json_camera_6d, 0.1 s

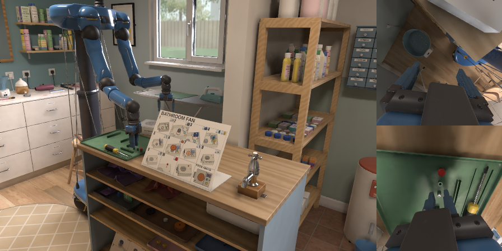R -312 110 1644, -2 95 30, -37 27 -89, 23. L -165 -118 2145, -2 96 30, -100 -4 8, 94. Base. Camera 639, 2 -95 -30
{"right": {"position": [-0.312, 0.110, 1.644], "rotation": [0.930, 0.128, -0.346, -0.368, 0.272, -0.889], "gripper": 0.023}, "left": {"position": [-0.165, -0.118, 2.145], "rotation": [-0.090, 0.292, -0.952, -0.996, -0.044, 0.080], "gripper": 0.094}, "base": [0.000, 0.000, 0.000]}

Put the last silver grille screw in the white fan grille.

{"right": {"position": [-0.312, 0.110, 1.644], "rotation": [0.930, 0.128, -0.346, -0.368, 0.272, -0.889], "gripper": 0.000}, "left": {"position": [-0.165, -0.118, 2.145], "rotation": [-0.090, 0.292, -0.952, -0.996, -0.044, 0.080], "gripper": 0.094}, "base": [0.000, 0.000, 0.000]}
